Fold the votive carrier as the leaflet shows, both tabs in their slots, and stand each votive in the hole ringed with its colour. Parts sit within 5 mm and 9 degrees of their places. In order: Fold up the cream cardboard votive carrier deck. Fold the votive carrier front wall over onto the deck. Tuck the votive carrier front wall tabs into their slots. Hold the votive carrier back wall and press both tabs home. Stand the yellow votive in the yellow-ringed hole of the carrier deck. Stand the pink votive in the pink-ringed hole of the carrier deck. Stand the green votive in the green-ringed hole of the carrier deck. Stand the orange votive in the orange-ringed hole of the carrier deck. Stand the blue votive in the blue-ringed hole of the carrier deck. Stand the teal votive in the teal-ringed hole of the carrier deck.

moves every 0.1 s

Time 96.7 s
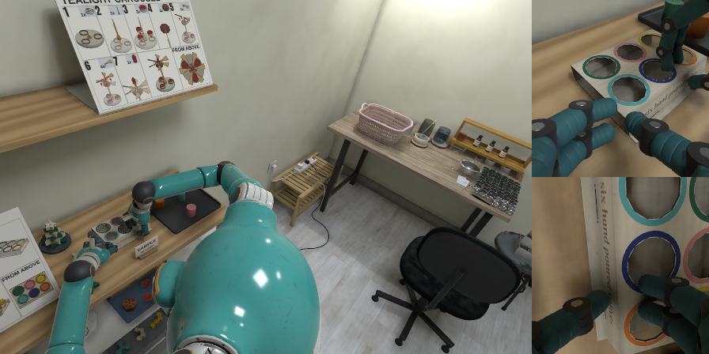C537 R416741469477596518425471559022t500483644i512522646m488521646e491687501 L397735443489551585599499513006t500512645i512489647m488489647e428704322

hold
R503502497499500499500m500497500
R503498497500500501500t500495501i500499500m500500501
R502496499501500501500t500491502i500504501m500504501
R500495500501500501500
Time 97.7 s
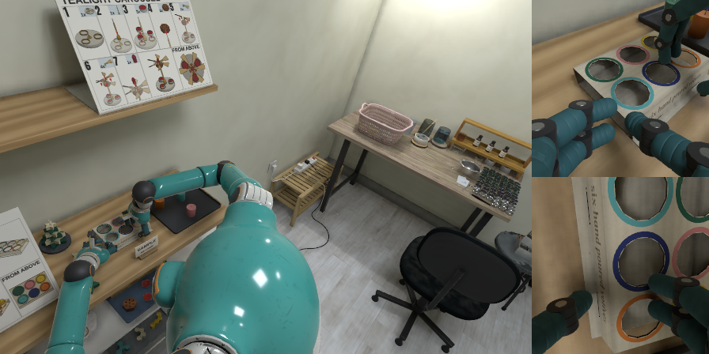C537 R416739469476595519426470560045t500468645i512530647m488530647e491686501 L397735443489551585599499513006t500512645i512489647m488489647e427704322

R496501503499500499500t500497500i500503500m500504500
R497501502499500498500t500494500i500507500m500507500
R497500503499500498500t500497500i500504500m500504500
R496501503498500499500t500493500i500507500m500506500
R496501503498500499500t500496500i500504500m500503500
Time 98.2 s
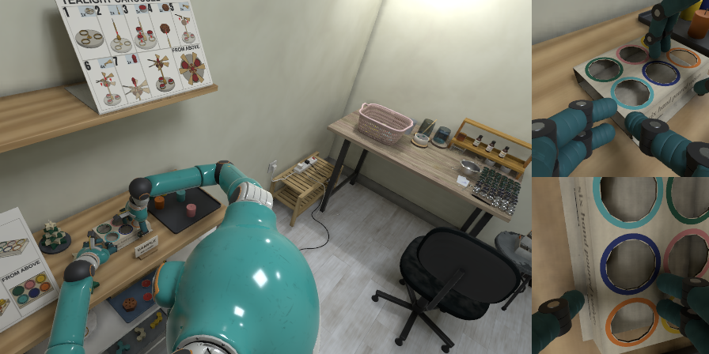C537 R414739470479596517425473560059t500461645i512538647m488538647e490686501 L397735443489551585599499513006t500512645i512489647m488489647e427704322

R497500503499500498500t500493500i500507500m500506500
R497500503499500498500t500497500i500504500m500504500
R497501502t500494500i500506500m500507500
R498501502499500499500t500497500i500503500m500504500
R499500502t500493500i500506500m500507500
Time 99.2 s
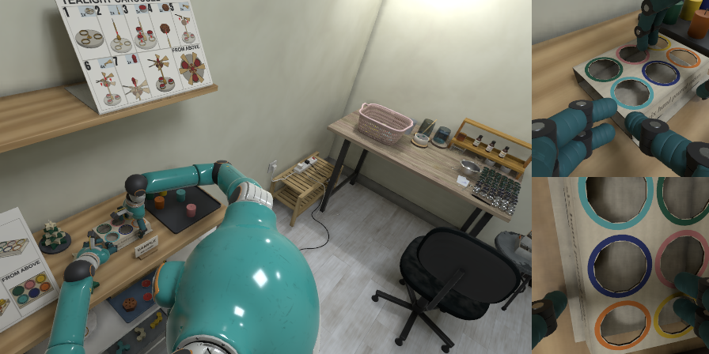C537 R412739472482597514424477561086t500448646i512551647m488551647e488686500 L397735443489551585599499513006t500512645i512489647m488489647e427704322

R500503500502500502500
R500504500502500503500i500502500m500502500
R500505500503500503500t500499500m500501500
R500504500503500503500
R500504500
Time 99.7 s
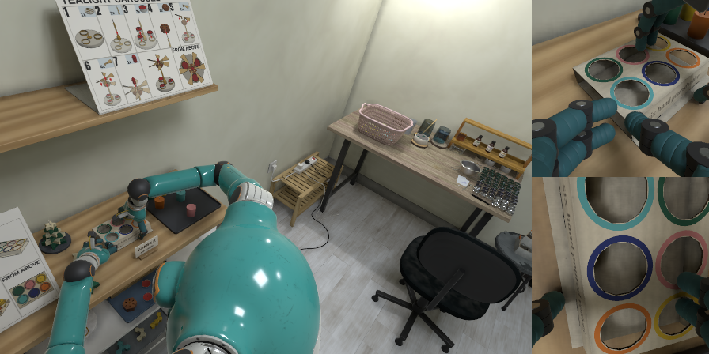C537 R412740472477596518425471560089t500447645i512553647m488552647e489687500 L397735443489551585599500513006t500512645i512489647m488489647e427704322

hold
Rt500499500
hold
Rt500500501
R500505501500501500500i500499500m500499500
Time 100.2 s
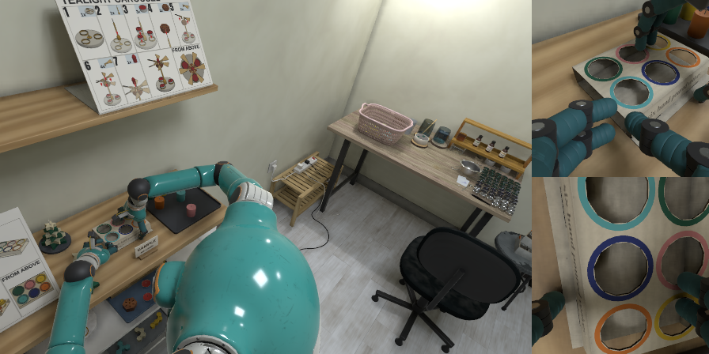C537 R412741472478596518425472560089t500447645i512553647m488552647e489687500 L397735443489551585599499513006t500512645i512489647m488489647e428704322

R500507501498501498500t500501501i500498500m500498500
R499507501498500498500t500504500
R500507500499500499500t500508500i500495500m500494500
Rt500516499i500490500m500489500
Rt500520499i500485500m500483501
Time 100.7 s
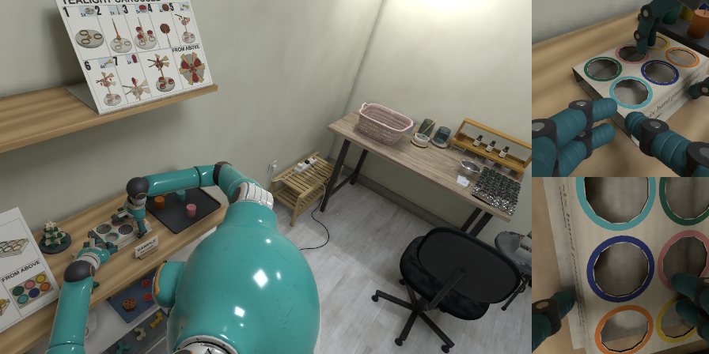C537 R412741472480597516425474561076t500456645i512547647m488552646e489687500 L397735443489551585599499513006t500512645i512489647m488489647e428704322

Rt500513499i500489500m500485501
Rt500509500i500494500m500487501
R501506499t500506500i500496500m500488501
R502506499t500501500i500499500m500492501
R503506498499500499500t500499500i500501500m500494501
R503506497500500499500t500503500i500496500m500489501
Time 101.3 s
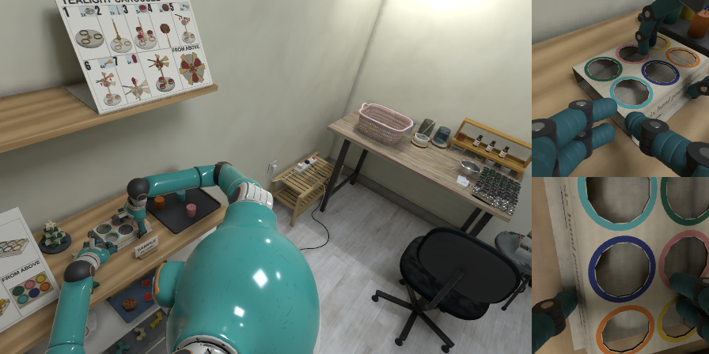C537 R412741471479596517425473561076t500457646i512547647m488553646e489687500 L397735443489551585599499513006t500512645i512489647m488489647e428704322

R504506497500500500500
R505506496500500501500t500502500i500493500
R506506496501500501500t500502500i500494500
R506506495502500501500m500490500
hold
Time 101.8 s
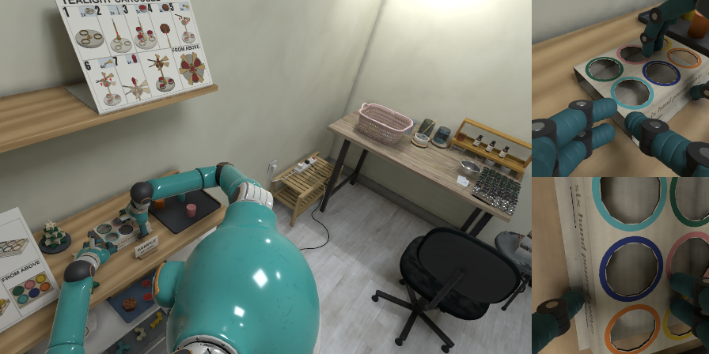C537 R414741470476595520426469560068t500463645i512547647m488547647e490688500 L397735443489551585599499513006t500512645i512489647m488489647e428704322

hold
Rt500499500i500493500m500492500
Rt500501500
Rt500502500i500492500m500491500
R502505499t500503500i500491500m500490500
R502503500t500504500
R503503501i500490499m500489499
R504503503t500506499i500489499m500489500
R506503506i500490499
R507503508t500505499i500492499m500492500
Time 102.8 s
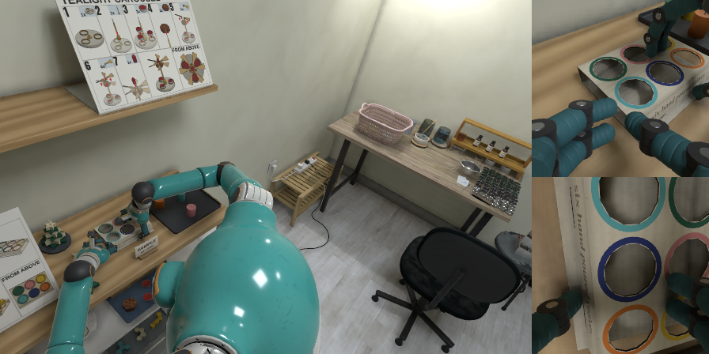C537 R415741471476595520426469559066t500461645i512545647m488544646e492687501 L397735443489551585599499513006t500512645i512489647m488489647e427704322

R507503509t500505499m500493500
R507503509t500504499i500494499m500494500
R506503508t500504500i500495500m500495501
R504502505t500503500
R502498504497501497500t500501500i500497500m500498501
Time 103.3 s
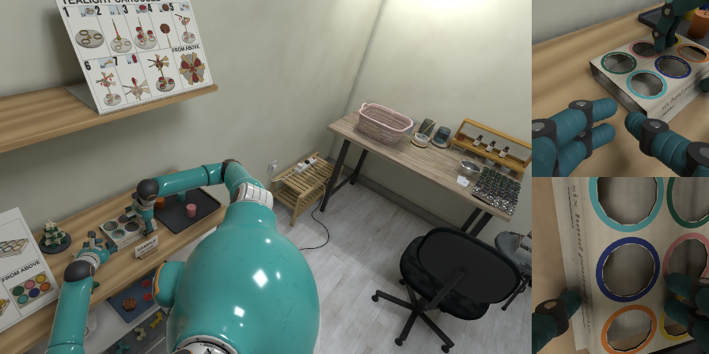C537 R417741475476595520426469559066t500460645i512544647m488543646e495685503 L397735443489551585599499513006t500512645i512489647m488489647e427704322

R499493503495502495500t500497500i500499500m500500501
R493487505493502492500t500488500i500508500m500509500
R487484506492501491500t500494500i500502500m500502500
R481488507494500494500t500489500i500509500m500509500
R476493507497500497500t500490500i500509500m500509500
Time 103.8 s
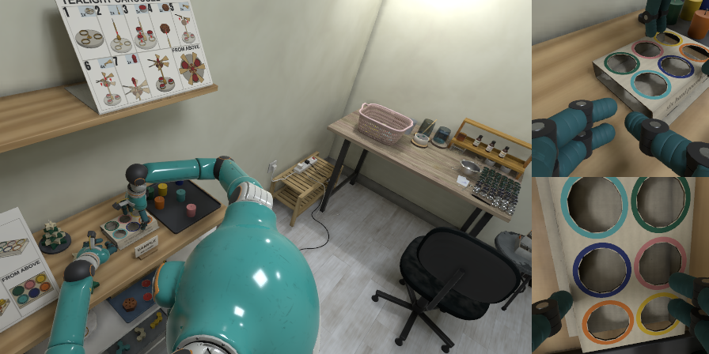C537 R412735477488599510424485563077t500452645i512546647m488546647e488682502 L397735443489551585599500513006t500512645i512489647m488489647e427704322

R475497508500500500500
R476499509502500502500
R481501507
R487500504501500501500
R494500502501500501500
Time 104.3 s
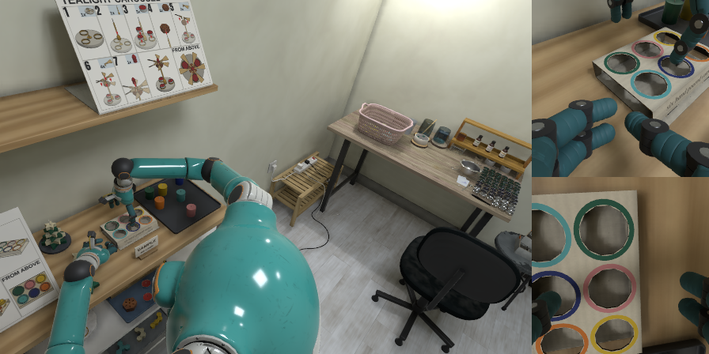C537 R401734481488599511424484563094t500443646i512555647m488555647e479683498 L397735443489551585599499513006t500512645i512489647m488489647e427704322

hold
hold
hold
R501503499501499501500t500501500 L503502503502502498500t500504500i500496500m500496500
R502506498501498501500 L506503508504504495500t500513500i500487500m500488500
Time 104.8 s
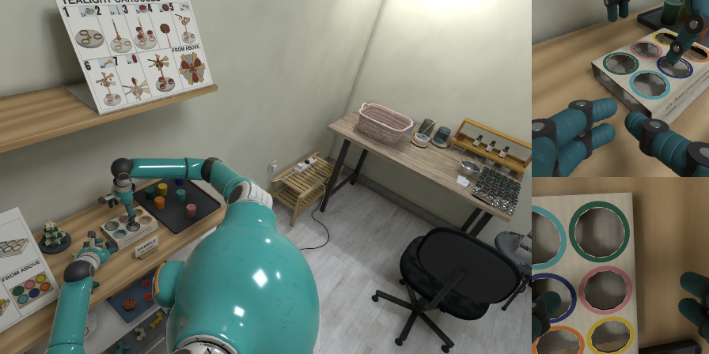C537 R400735481486598512424482563094t500443646i512555647m488555647e479683498 L397735443490550586599498512007t500513645i512489647m488488647e428704323

R502509498 L509505512505505492500t500514500i500486500m500486500
R501510499500499501500 L511506515507506490500
R501510500 L511507515507506490500
R500510500 L509507513506505493500
R500509500 L507508509503503496500
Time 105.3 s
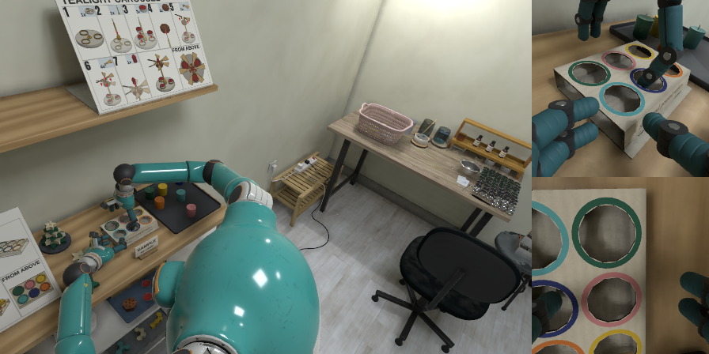C537 R401740480485598512423481561094t500444645i512555647m488555647e481685498 L403738451506540591598482501035t500527646i512475647m488475647e432706331

R500507500 L505509505
R500504500 L502505502
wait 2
R500502500t500499500
R500504500
R500506500
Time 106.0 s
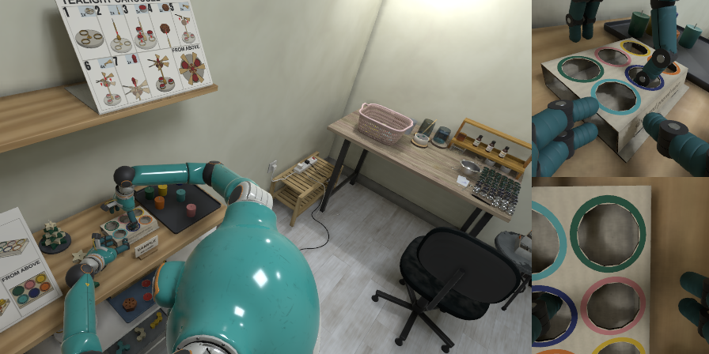C537 R401741480485598511423481561094t500444645i512555647m488555647e481686497 L404741452508539592598481500035t500527646i512475647m488474647e433707333

hold
R500507500
hold
Rt500498501
R501506500502501501500
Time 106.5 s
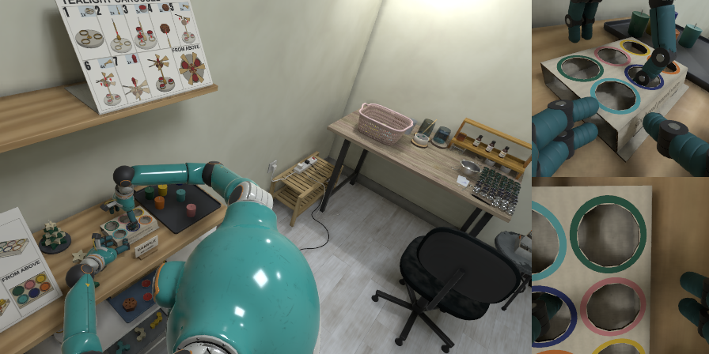C537 R401742480486598510423483561093t500444645i512555647m488555647e481686497 L404741452508539592598481500035t500527646i512475647m488474647e433707333

hold
hold
R500507500 L501500503t500498500i500501500m500502500
L502500505t500494499i500504499m500505499
L503500506t500498500i500502500m500502500
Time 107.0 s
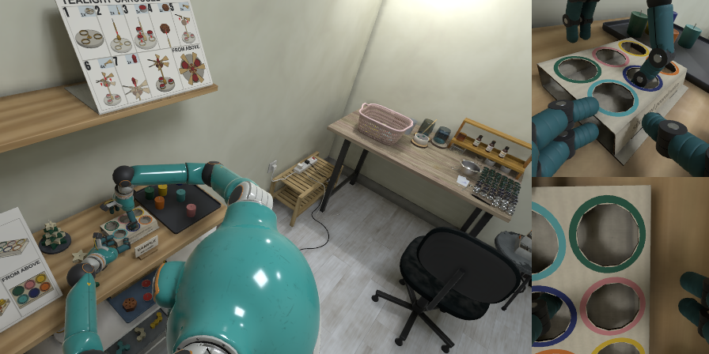C537 R401742480486598511423483561094t500444646i512555647m488555647e480686497 L405741453508539592598481500032t500525645i512476646m488476647e434707334

L503501507t500494498i500506499m500506499
Rt500497500 L503501507t500499500i500501500m500501500
L503501505t500494499i500504499m500504499
L501501503t500502501i500499500m500499500
Li500499501
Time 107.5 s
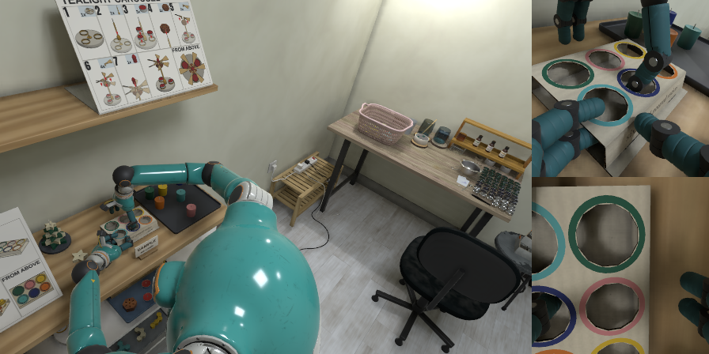C537 R401742480486598511423483561094t500444646i512555647m488555647e480686497 L406741456507539592598481500022t500520644i512480646m488480646e434707337

Li500498501
hold
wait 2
L499499500
hold
hold
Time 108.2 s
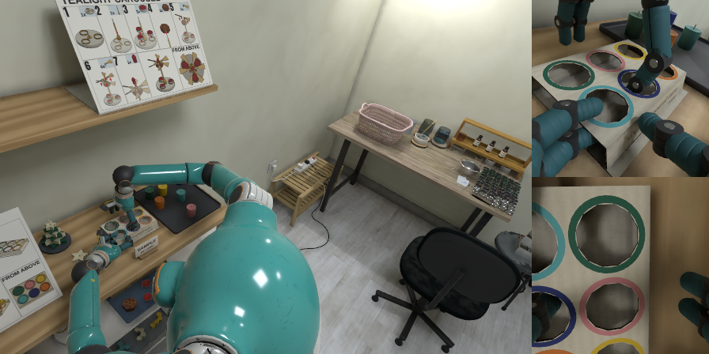C537 R401742480486598511423482561094t500444646i512555647m488555647e480686497 L406741456507539592598481500027t500523645i512478647m488479646e434707336

hold
R501509500
R501511500
R501513499t500498500
R501514499
hold
R501514500
